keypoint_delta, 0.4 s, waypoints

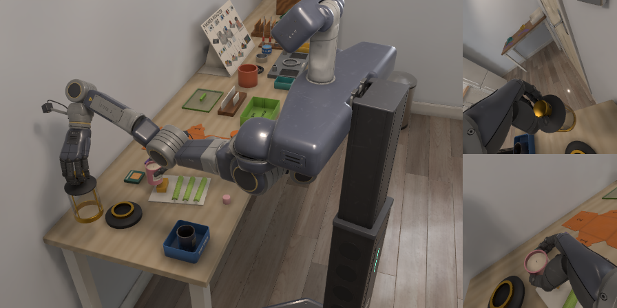R -301 966 1268, -78 54 -30, -36 0 93, 48, tips 14 15 124, 23 78 125, 6 78 125, -10 43 56, -22 41 51. L -470 807 1035, 0 100 -1, 14 1 99, 32, tips 15 -23 124, 21 -70 126, 5 -70 125, -12 -62 122, -27 -64 109. Base. Camera 1882, -2 59 81, 100 4 0

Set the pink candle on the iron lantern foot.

R430494453525501480515501441t504538489i498482497m500480494r500500500l501499501 L501499500497500485501501514t503469490i499521494m501512496r500500500l500500500 B500501500
